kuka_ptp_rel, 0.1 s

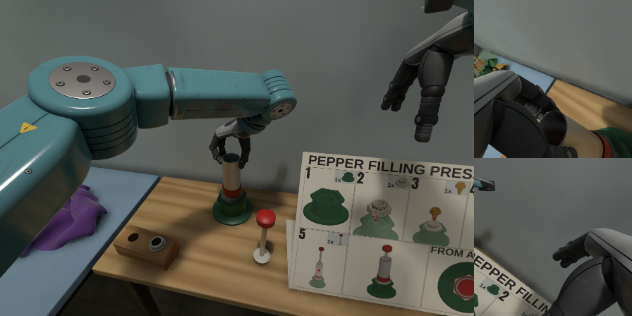R joints 113 32 -56 97 69 -111 55, 544 -162 372, 0 0 -100, 100 0 0, 96, tips 15 -12 123, 21 106 124, 4 106 125. L joints 120 5 -112 61 84 -101 120, 629 136 185, 1 1 -100, -34 -94 -1, 40, tips 15 -19 124, 21 -74 125, 3 -74 125. Torso joints 226. Base. Camera 189 20 498, 81 19 -56, 23 -97 0

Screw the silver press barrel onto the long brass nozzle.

R: PTP_REL {A1 0.07, A2 -0.14, A3 -0.04, A4 -0.03, A5 -0.02, A6 -0.06, A7 0.09}
L: PTP_REL {A1 1.18, A2 4.20, A3 0.44, A4 8.05, A5 -2.93, A6 4.63, A7 -4.63}
L: GRIP(25.2)
L: SET_thumb({thumb_x 0.2, thumb_y -1.4, thumb_z -0.1})
